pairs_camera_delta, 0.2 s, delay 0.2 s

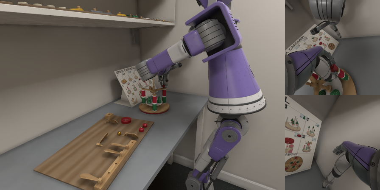R 197 -168 1455, -1 72 69, -13 -69 71, 96, tips 15 -12 123, 21 106 124, 4 106 125, -13 107 122. L 160 -70 1220, 5 93 36, 32 32 -89, 27, tips 16 -26 123, 24 -68 125, 6 -68 125, -10 -42 57. Base. Camera 501, -4 -94 -33

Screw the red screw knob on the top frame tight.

R: position x=+0 y=+0 z=+0 thumb thumb_x=+0 thumb_y=+0 thumb_z=+0 index index_x=+0 index_y=+0 index_z=+0 ring ring_x=+0 ring_y=+0 ring_z=+0 | L: position x=+0 y=+0 z=+1 rotation rx=-1.4 ry=-30.7 rz=-11.1 grip=+3 thumb thumb_x=-1 thumb_y=+2 thumb_z=+1 index index_x=+0 index_y=-1 index_z=+1 middle middle_x=+0 middle_y=+0 middle_z=+0 ring ring_x=+0 ring_y=+1 ring_z=+7 | base forward=+0 left=+0 turn_left=+0.0
